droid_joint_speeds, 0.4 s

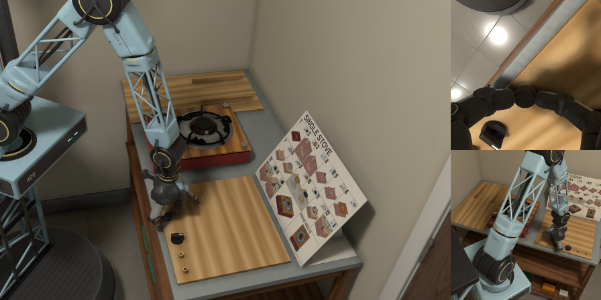R joints -20 34 -7 130 15 15 -77, 527 118 21, 1 0 -100, 23 97 1, 24, tips 0 -26 157, 30 113 166, 0 22 159, -30 111 168. Torso joints 483. Base. Camera 999 -851 1247, -23 72 -65, 93 37 8

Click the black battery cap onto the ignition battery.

[-0.05, -0.12, -0.06, 0.01, -0.05, 0.12, 0.05, 0.94, 0.000, 0.000, 0.000, 0.000, -0.024, 0.015, 0.000, -0.003, 0.000, 0.000, -0.003, 0.003, 0.000, 0.000, 0.000, 0.000]
